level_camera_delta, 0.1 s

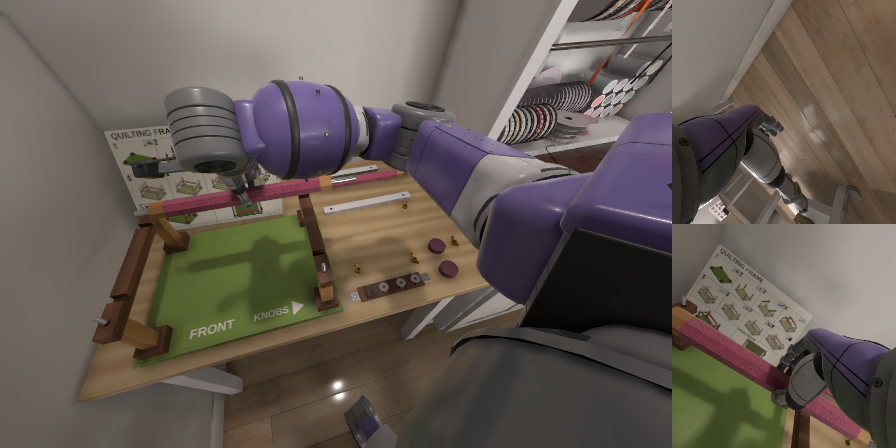R -182 305 342, -3 100 9, -24 -10 97, 26, tips 15 24 124, 23 65 126, 6 65 125, -10 43 55. L -10 840 -448, 92 40 -7, 33 -64 69, 96, tips 15 12 123, 21 -106 124, 4 -106 125, -13 -107 122. Base. Head -40 50. Camera 1323, 0 76 65, 100 0 0

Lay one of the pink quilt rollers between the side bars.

R486488448499499499485t502525493i498487496m500488495r500500500 L500500500500500500500 B500500500
